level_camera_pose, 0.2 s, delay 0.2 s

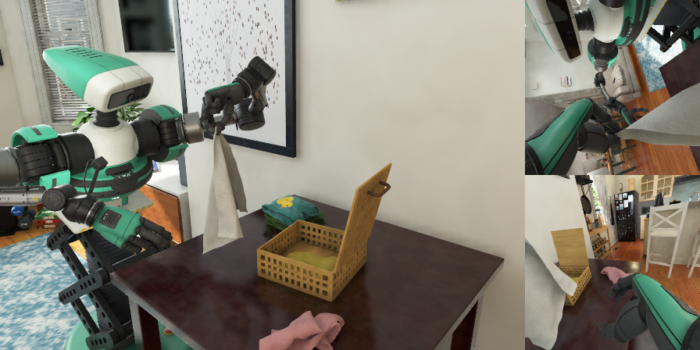R -251 423 840, 52 71 48, 75 -10 -66, 46, tips 15 16 125, 24 77 126, 6 77 126, -10 40 66, -22 39 59. L -126 216 1001, -9 61 -78, 99 0 -12, 0, tips 13 -39 125, 25 -48 125, 7 -47 125, -10 -43 56, -22 -42 51. Camera 1352, -1 32 95, 100 3 0
R437606460552571548575490434046t500500500i500500500m500500500r500500500l500500500 L468554500491561422599500488000t500500500i500500500m500500500r500500500l500500500

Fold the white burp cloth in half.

Rt500500499i501500500 Lt504479492i496508497m498508496
